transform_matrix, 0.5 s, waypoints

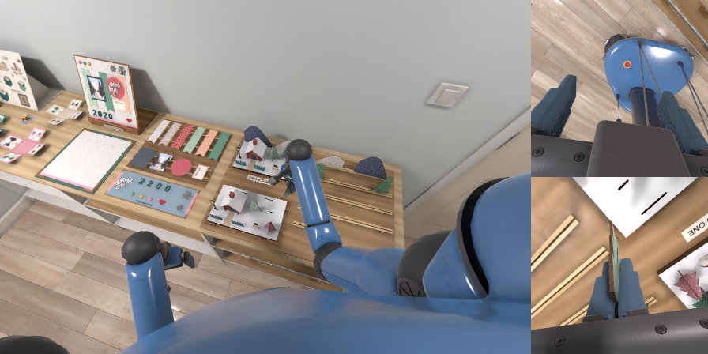R 489 -207 160, 0 0 -100, 87 49 0, 7. L 299 232 156, 0 0 -100, 0 -100 0, 94. Base. Camera 98 -15 898, 53 -12 -84, -22 -98 0
right matrix: -0.493 0.870 0.004 0.489 0.870 0.493 -0.004 -0.207 -0.006 0.001 -1.000 0.160; gripper: 0.007
left matrix: 1.000 0.000 -0.001 0.299 0.000 -1.000 -0.005 0.232 -0.001 0.005 -1.000 0.156; gripper: 0.094
base: 0.000 0.000 0.000

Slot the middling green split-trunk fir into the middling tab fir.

right matrix: -0.866 0.500 -0.002 0.507 0.500 0.866 0.007 -0.069 0.005 0.005 -1.000 0.168; gripper: 0.000
